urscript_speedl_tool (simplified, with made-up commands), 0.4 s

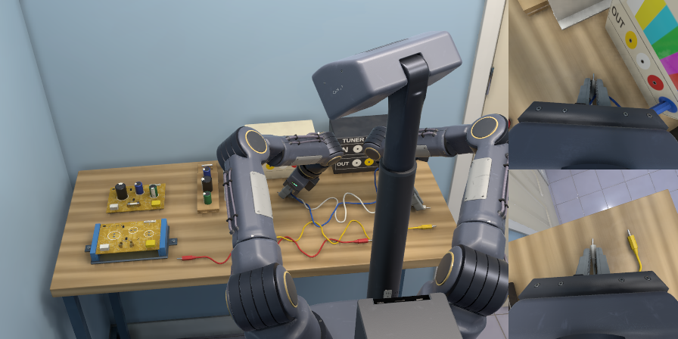R 394 1146 1300, 52 85 -9, -16 0 -99, 11. L 37 1148 1369, -48 84 26, 48 0 88, 11. Base. Camera 1165, -3 61 79, 100 4 0

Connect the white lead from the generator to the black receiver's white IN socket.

right: speedl(in_tool([0.021, -0.003, -0.034, 0.07, 0.01, -0.11]), a=5)
right: rq_move(242)
left: speedl(in_tool([0.007, 0.001, -0.012, -0.03, 0.01, 0.05]), a=5)
left: rq_move(255)
set_base([0.000, 0.000, 0.000])
